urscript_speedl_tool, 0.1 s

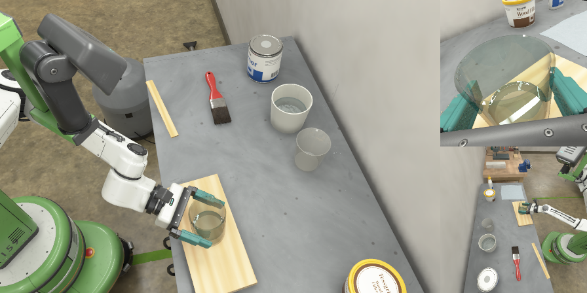R -22 796 325, 90 33 -27, -28 0 -96, 91. Camera 872, 0 83 56, 100 0 0

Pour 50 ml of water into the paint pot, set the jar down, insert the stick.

speedl(in_tool([0.000, 0.000, 0.000, 0.00, 0.00, 0.00]), a=5)
rq_move(0)
